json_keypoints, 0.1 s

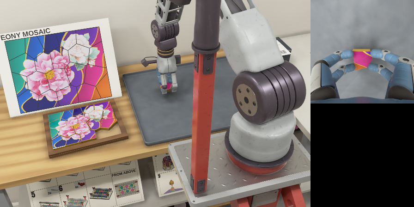R 723 107 38, 0 -1 -100, 100 -9 0, 36, tips 18 -26 131, 18 26 130, -18 22 131, -18 -25 131. Base. Camera -400 414 903, 76 -17 -63, -25 -97 -4
{"arm": {"points": [722.5, 108.1, 158.4, 695.0, 109.6, 38.3, 750.6, 104.6, 38.5], "thumb": [18.4, -26.1, 130.7], "index": [18.4, 25.8, 130.5], "middle": [-18.4, 22.0, 130.8], "ring": [-18.4, -24.8, 130.7]}, "base": [0.0, 0.0, 0.000]}

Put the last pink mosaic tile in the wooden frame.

{"arm": {"points": [703.8, 139.6, 166.5, 683.5, 140.3, 46.4, 724.7, 137.3, 46.5], "thumb": [18.4, -21.2, 128.9], "index": [18.4, 15.9, 127.3], "middle": [-18.4, 13.1, 126.8], "ring": [-18.4, -14.8, 127.2]}, "base": [0.0, -0.1, 0.000]}
